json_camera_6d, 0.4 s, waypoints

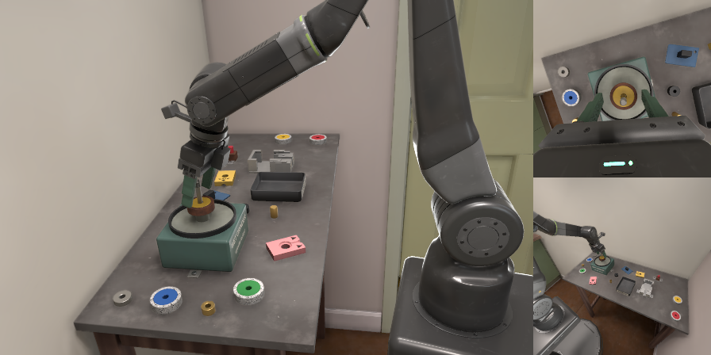R -138 27 885, -23 81 53, 36 -44 82, 69. Base. Camera 1447, -7 -90 -44
{"arm": {"position": [-0.138, 0.027, 0.885], "rotation": [-0.904, -0.379, 0.197, 0.364, -0.439, 0.822], "gripper": 0.069}, "base": [0.000, 0.000, 0.000]}

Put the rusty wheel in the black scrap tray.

{"arm": {"position": [-0.137, 0.051, 0.899], "rotation": [-0.899, -0.386, 0.206, 0.374, -0.435, 0.819], "gripper": 0.069}, "base": [0.000, 0.000, 0.000]}
